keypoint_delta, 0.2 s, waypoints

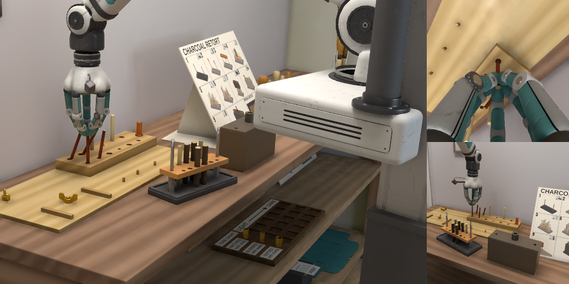R -264 463 1580, 2 100 -2, -75 2 66, 3, tips 0 -9 147, 9 -2 147, 5 8 148, -6 8 147, -9 -3 147. Base. Camera 580, 2 29 96, 100 -6 0

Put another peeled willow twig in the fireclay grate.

R500512500496501504503500498t500508495i495502497m492491493r505491494l510503494 B500500500
